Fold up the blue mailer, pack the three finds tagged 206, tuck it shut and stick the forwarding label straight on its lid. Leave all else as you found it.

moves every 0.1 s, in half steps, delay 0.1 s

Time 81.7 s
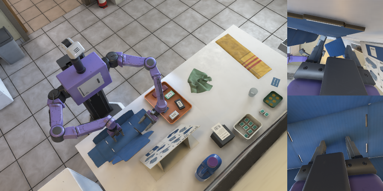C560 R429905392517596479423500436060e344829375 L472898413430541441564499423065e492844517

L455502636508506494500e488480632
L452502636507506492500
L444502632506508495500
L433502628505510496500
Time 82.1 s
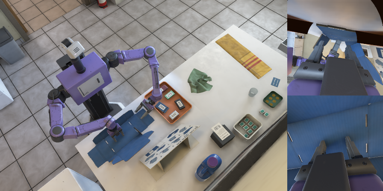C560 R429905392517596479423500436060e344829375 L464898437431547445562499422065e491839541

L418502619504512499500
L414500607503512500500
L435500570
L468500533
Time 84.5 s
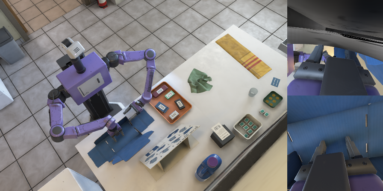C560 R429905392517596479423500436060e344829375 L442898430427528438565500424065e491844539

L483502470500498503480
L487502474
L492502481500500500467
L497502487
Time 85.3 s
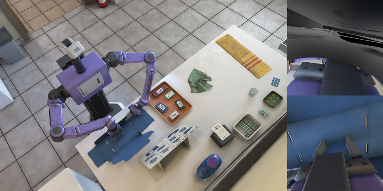C560 R429905392517596479423500436060e344829375 L439898425428526436566500425005e492847534

L496504495500502500525
L494504502
L493502511500502500525
L509502521
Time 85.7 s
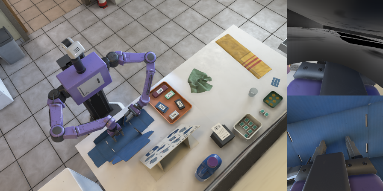C560 R429905392517596479423500436060e344829375 L438898425428526436566500425030e492847534

L530502527503502498509
L551502541511500488500
L561500551518500481500e493462552
L547502542516500482500
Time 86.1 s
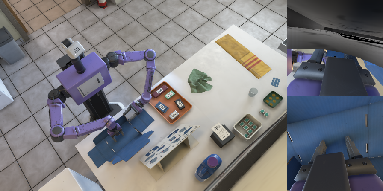C560 R429905392517596479423500436060e344829375 L443898431429531437566500425059e491844538

L525502521
hold
hold
hold
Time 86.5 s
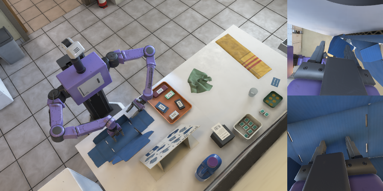C560 R429905392517596479423500436060e344829375 L447898435431539439566500425059e490840544

hold
hold
hold
L500500497
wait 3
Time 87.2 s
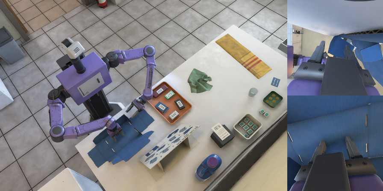C560 R429905392517596479423500436060e344829375 L447897435431539439566500425059e490840544

R486484486507502497500e463502492 L537480486496508470500
R468452467515504490500e419494485 L568462473493518439500
R440436441527510479500e365496485 L575446463488530415500
R417442425536516471500e331510494 L547446465489536412500
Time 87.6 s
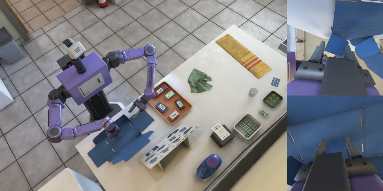C560 R426901389520597484423505437060e339829374 L455894433436551442559484421059e491837544

R403462417543524468500e317524511 L518448468487542413500
R404472415548530467500e329530526 L505450468488546415500
R419484421552538469500 L497456467491548418500
R435490429553546473503 L489458460493550418500
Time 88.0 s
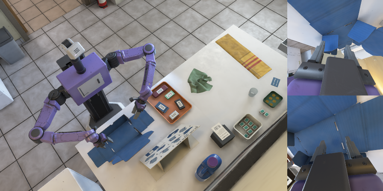C560 R410894375538592505419536454060e309832374 L458885427456576451521456413059e492828537

R446498436555552476500 L469472448500554423500e490430388
R451500439555552479505 L451484432510558426500e476428355
R456502438556552481500 L433496416518560429500e455430321
R462502436556552481503 L422504406522562428500e425432307
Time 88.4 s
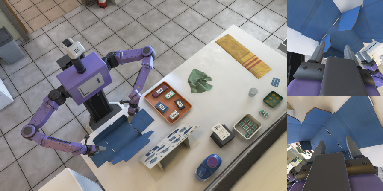C560 R400893364554581520417556495065e293835380 L453880418481591463470459414059e491815519

R476502435556554483500 L417510402523562430500e399446307
R490504433557554488505 L419522408524558434500e383468322
R516506431558554492500 L438562432518542452500e406506363
R537510427557552495506 L463606460510524471500e441540407
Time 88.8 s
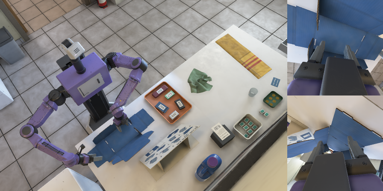C560 R396893353568569525427558536073e289837382 L441881403507597478433488427059e475805486

R555512425559552497500 L488632484504510489500e476560445
R562512424557552498506 L500626497500504497500e493562465
R562512424558552499500 L502596503e499548480
R560512424558552499505 L501562504e501534489
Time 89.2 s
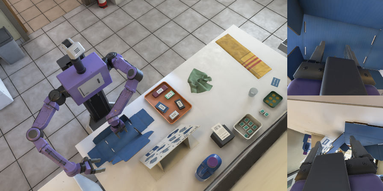C560 R405896338578557525449536578085e299840378 L436903397518597481425501434059e467813472

R558512423558552499500 L500530503
R557514427556550499500 L500524503
R543512445538536500500
hold
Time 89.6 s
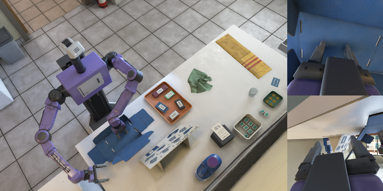C560 R415897325585549518477505597090e313844374 L436905397518596480424500435059e467816471

hold
hold
R502502496500500500500
hold
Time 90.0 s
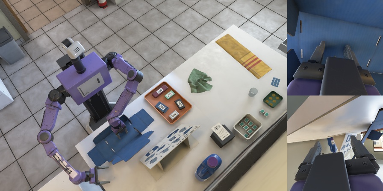C560 R416898324586548516481501598090e316845374 L436905397518596480424500435059e467816471

hold
R529504520501500494500
R551504544503498490500
R543504563503494490500
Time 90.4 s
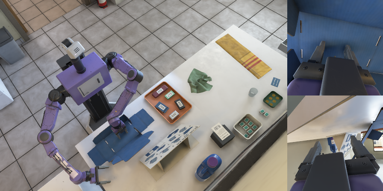C560 R419898325587547516481501598090e316845374 L436905397518596480424500435059e467816471

R512502567502488493500
R484502567502480496500e461506508
R478506572502474496500e468508508
R484508564502470496500
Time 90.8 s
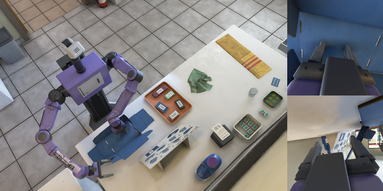C560 R420897337588542523474500597089e313845374 L436905397518596480424500434059e468816471

R499510560502466493500
R514510556504466489500
R525510554504468486500
R532508553506470485500
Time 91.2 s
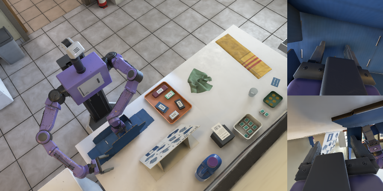C560 R419897347583537542455500589090e313847375 L436905397518596480424500434059e468816471

R532504549508468484500
R535502544507470487500
R537504537507472489500
R531502532503482495500
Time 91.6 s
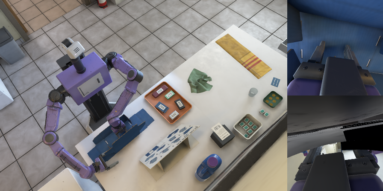C560 R424898355577529556441501581090e322852374 L436905397518596480424500434059e467816471

R520502528503490498482
R509502524
R502502522500500500470
R498504517
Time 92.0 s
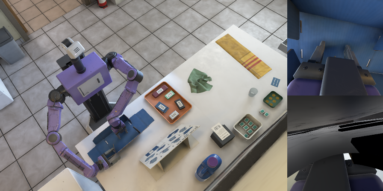C560 R428897361573525563434501575072e327853375 L436905397518596480424500434059e467816471

R496504514500500500477
R497504510501500502500
R498502507501500502478
hold
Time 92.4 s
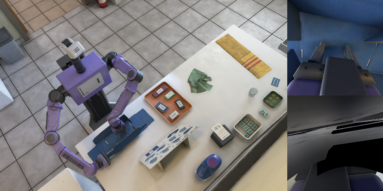C560 R427898364573526563434501575009e324853375 L436905397518596480424500434059e467816471

hold
hold
R503502498500502500526
R505502491
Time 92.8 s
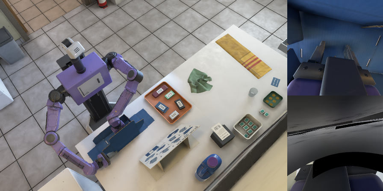C560 R426898365573526564434501575004e323852375 L436905397518596480424500435059e467816471

R506502482500502500540
R496502470500502500530e508510501
R480504459500500503512
R458504447492500512500
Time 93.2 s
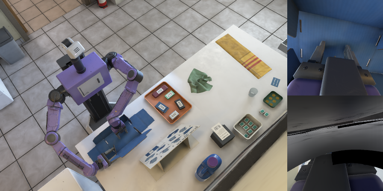C560 R426897362573526563435501576065e325853375 L436905397518596480424500435059e467816471

R438504445483500521500
R412502476481500521500
R388504520487496516500
R373504553492496512500
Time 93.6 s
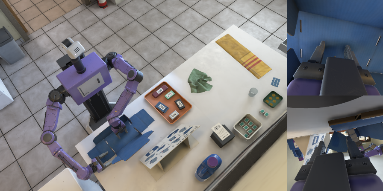C560 R415898356570539560434501576065e320849374 L436905397518596480424500435059e467816471

R369504564493494508500e365472536
R372502567493494508500e371472547
R373504568493492508500e381476556
R378502575495492507500
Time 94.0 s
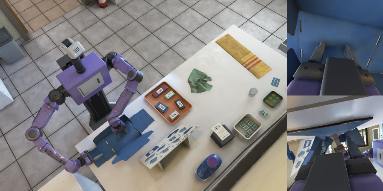C560 R392898367566545560433501574065e296843379 L436905397518596480424500435059e467816471

R384504585498490507500
R394504598500490503500
R409504601501488502500
R439502574
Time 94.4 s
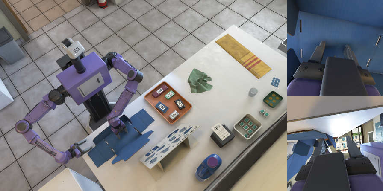C560 R371898382562549561429501571065e277838391 L436905397518596480424500435059e467816471

hold
hold
hold
hold
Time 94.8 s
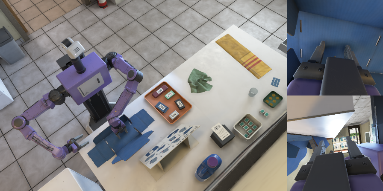C560 R366898389560549563427501569065e271836398 L436905397518596480424500435059e467816471

hold
hold
R501504494
R502504493
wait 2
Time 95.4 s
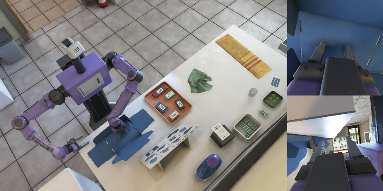C560 R366898389560548564427501568065e271836398 L436905397518596480424500435059e467816471

hold
R529502520505500496500
R556502538508500494500
R572502527509500493500
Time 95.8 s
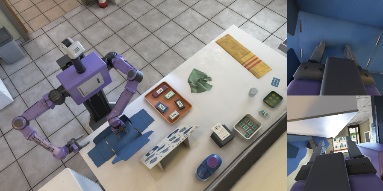C560 R368898391561547564427501568065e271836397 L436905397518596480424500435059e467816471

R570500495506502495500
R560500470505506496500
R554500465503506498500
R549502471503506498500
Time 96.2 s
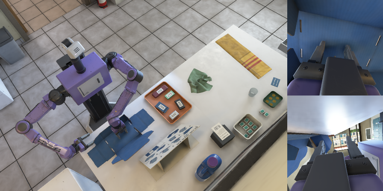C560 R379898391563542565428500569065e278838391 L436905397518596480424500435059e467816471

R548502477505506493500
R550502488508508491500
R552502497511508488500
R552502504511506488500
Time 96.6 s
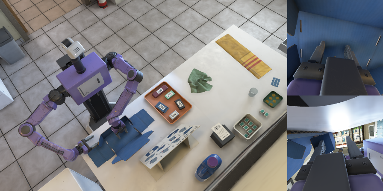C560 R388898388567538564431501572065e283840387 L436905397518596480424500435059e467816471

R550504511513506487500
R545504515511506488500e518520491
R541502519508506491500
R534502517506504495500
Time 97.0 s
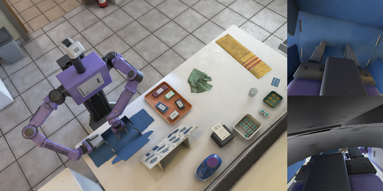C560 R396898390572528564434501575065e288843384 L436905397518596480424500435059e467816471

R531502513503502498480
R526502507
R521502504500500500474
R514502499
